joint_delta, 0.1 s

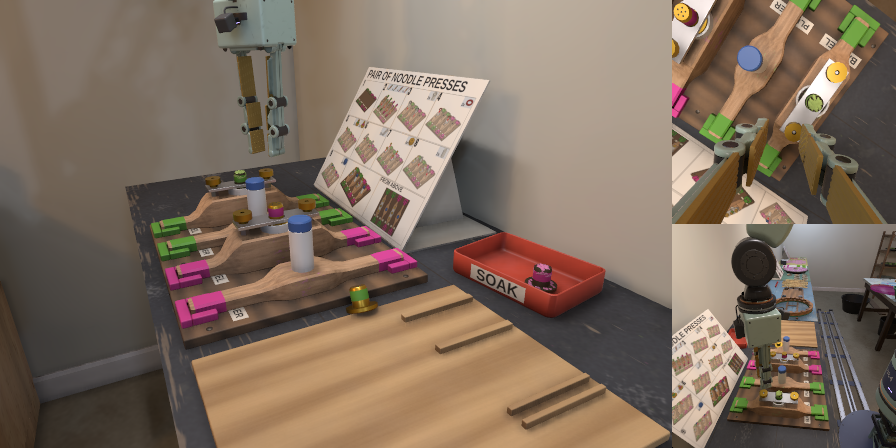R joints -15 33 120 -2 27 171, 649 160 146, 0 -2 -100, -44 90 -2, 40. Torso joints 146. Camera 398 -697 329, 38 85 -37, 90 -42 -3

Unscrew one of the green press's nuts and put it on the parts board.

R491509503518481482500
